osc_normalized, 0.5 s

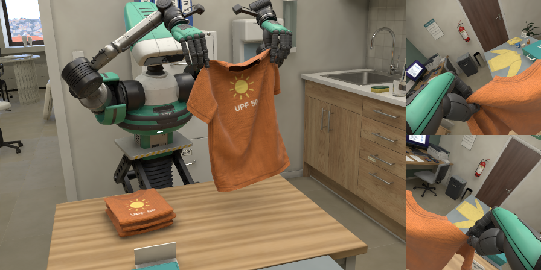R 501 -47 493, 26 16 -95, 96 -11 24, 0, tips 15 43 124, 23 52 126, 4 42 123, -13 47 122, -27 49 109. L 528 195 487, 21 -19 -96, -97 10 -23, 0, tips 14 -40 124, 21 -50 126, 3 -47 125, -12 -47 122, -28 -49 110. Base. Camera 1564 -676 641, -83 48 -28, 51 86 -4

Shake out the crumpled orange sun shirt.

[0.025, -0.006, -0.002, -0.007, -0.027, -0.001, 1.00, 0.000, 0.000, 0.000, 0.000, 0.000, 0.000, 0.000, 0.000, 0.000, 0.000, 0.000, 0.000, 0.000, 0.000, 0.000, 0.030, 0.008, -0.001, 0.001, -0.021, 0.000, 1.00, 0.000, 0.000, 0.000, 0.000, 0.000, 0.000, 0.000, 0.000, 0.000, 0.000, 0.000, 0.000, 0.000, 0.000, 0.000, 0.000, 0.000, 0.000]
